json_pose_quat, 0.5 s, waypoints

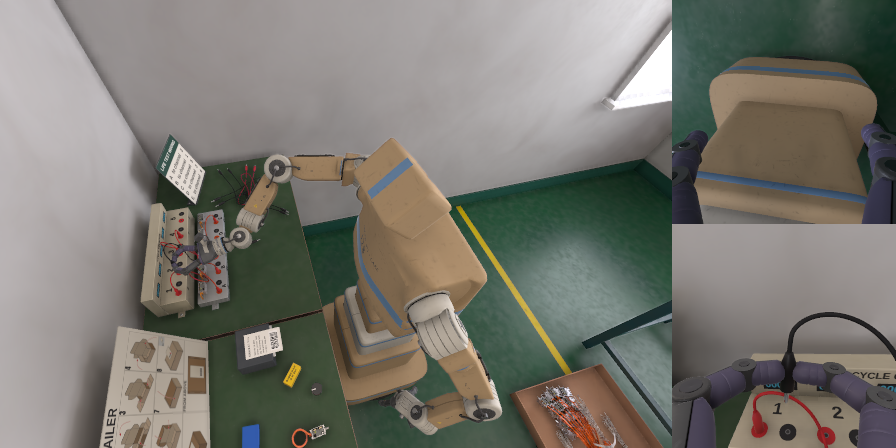R 713 -183 994, 98 15 -9, 14 -98 -12, 4, tips 0 -7 129, 0 14 129. L 26 315 501, -13 -23 -96, 99 7 -15, 126, tips 0 75 146, 0 -74 147. Base. Camera 348 440 1890, -18 -58 -80, -96 26 2
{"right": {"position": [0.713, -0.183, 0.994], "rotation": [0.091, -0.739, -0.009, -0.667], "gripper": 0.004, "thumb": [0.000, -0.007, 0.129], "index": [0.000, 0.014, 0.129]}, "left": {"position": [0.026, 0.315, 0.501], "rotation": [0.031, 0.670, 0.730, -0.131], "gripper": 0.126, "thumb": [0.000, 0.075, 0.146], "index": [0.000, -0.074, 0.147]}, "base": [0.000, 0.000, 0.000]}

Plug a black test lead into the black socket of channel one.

{"right": {"position": [0.733, -0.173, 0.924], "rotation": [0.056, -0.723, -0.055, -0.686], "gripper": 0.000, "thumb": [0.000, 0.006, 0.120], "index": [0.000, -0.008, 0.115]}}
